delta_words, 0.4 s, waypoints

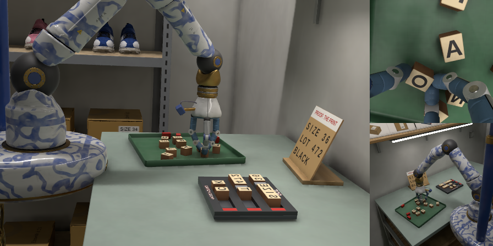R 73 343 1286, -1 100 0, -4 0 100, 19, tips 0 -35 146, 7 5 147, -8 5 146. Base. Camera 372, 1 21 98, 100 -5 0

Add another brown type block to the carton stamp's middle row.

R right 1 up 20 near 2 cw 1 close 15t500506498i498494498m502496498 B500500500
